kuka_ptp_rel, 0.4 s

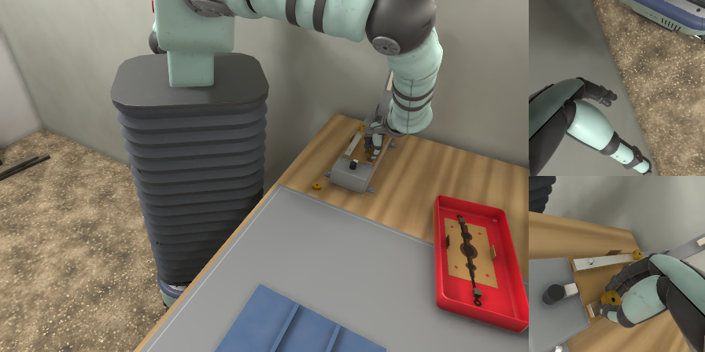R joints 79 63 -117 94 -31 26 80, 419 -229 840, -1 0 -100, 14 99 0, 17, tips 13 25 104, 21 53 105, 5 56 105. L joints -29 10 0 51 0 -31 0, -103 383 500, -68 30 -67, -70 -1 71, 81, tips 13 10 103, 18 -89 104, 3 -89 105. Torso joints 310. Base. Camera -2 -906 1366, 15 75 -64, 98 -17 3

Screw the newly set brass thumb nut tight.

R: PTP_REL {A1 5.38, A2 -0.67, A3 -9.87, A4 16.92, A5 35.37, A6 -53.17, A7 33.47}
R: GRIP(2.1)
R: SET_thumb({thumb_x 3.2, thumb_y 13.9, thumb_z -6.0})
R: SET_index({index_x -1.1, index_y -7.0, index_z -2.8})
R: SET_middle({middle_x -1.0, middle_y -7.6, middle_z -3.7})
L: PTP_REL {A1 -0.21, A2 -0.06, A3 0.04, A4 0.43, A5 -0.02, A6 -0.22, A7 0.04}
